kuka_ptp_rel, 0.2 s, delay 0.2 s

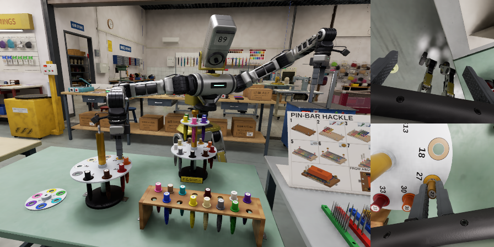R joints 105 117 -104 100 -97 90 -87, 209 -594 158, 0 0 -100, -95 32 1, 13. L joints 130 40 -109 68 -65 108 -139, 489 290 440, 1 0 -100, 23 -97 0, 110. Torso joints 410. Base. Camera 966 -772 477, -81 52 -26, 54 84 2

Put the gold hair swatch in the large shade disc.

R: PTP_REL {A1 -0.02, A2 -0.02, A3 -0.05, A4 -0.12, A5 0.01, A6 -0.08, A7 -0.09}
R: GRIP(12.4)
